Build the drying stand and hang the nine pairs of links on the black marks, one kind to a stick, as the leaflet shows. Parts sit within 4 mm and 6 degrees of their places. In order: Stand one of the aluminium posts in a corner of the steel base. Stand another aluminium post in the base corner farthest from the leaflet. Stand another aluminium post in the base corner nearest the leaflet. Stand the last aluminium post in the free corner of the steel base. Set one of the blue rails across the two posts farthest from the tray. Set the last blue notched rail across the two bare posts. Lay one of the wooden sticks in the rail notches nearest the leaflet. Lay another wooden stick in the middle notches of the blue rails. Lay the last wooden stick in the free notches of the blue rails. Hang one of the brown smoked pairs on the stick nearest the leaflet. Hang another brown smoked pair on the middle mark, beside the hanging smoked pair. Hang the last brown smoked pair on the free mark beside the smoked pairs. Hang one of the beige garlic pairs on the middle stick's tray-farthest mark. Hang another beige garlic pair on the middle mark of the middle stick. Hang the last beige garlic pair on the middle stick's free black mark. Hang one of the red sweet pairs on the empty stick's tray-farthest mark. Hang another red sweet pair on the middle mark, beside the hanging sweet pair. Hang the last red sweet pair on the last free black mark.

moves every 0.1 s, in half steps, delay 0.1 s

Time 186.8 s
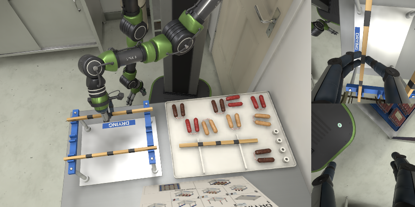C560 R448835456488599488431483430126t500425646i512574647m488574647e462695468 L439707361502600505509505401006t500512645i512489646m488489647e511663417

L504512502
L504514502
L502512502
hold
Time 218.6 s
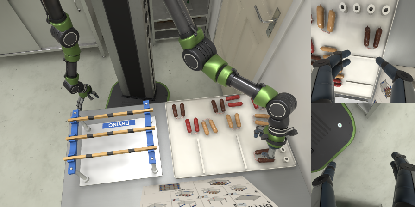C560 R366834451488599488431483430126t500425646i512574647m488574647e380695464 L593733332497600508511508401060t500539645i512462647m488462647e530676406

L544548487488478494500
L526538491492484494500
L510524496494492494500
hold
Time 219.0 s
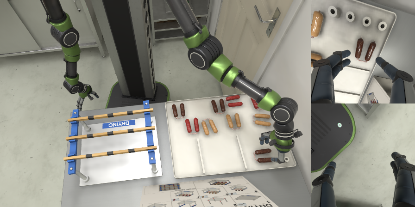C560 R366834451488599488431483430126t500425646i512574647m488574647e380695464 L601741329498600501525501403060t500539645i512462647m488462647e535672405

hold
hold
hold
hold
hold
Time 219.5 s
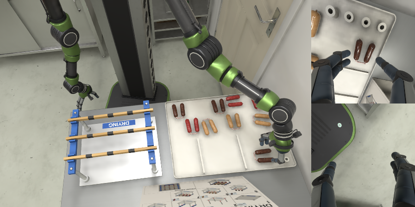C560 R366834451488599488431483430126t500425646i512574647m488574647e380695464 L601742329500600500525500403060t500539645i512462647m488462647e535672405

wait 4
L496496502
hold
hold
hold
L484508500
L472522499500502500500
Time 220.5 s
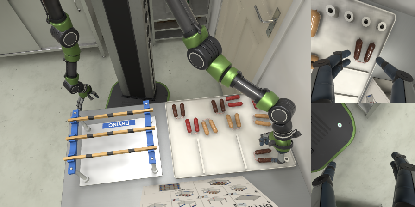C560 R366834451488599488431483430126t500425646i512574647m488574647e380695464 L601742329500600500525500403060t500539645i512462647m488462647e534673405

L462536495
L464542495500504500500
L474542499
L486536500
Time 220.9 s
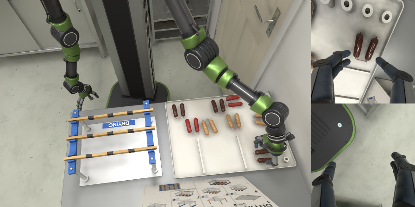C560 R366834451488599488431483430126t500425646i512574647m488574647e380695464 L596748328500600500524500403060t500539645i512462647m488462647e532674405

L494528502500500500500
L498520502
L498512502
hold
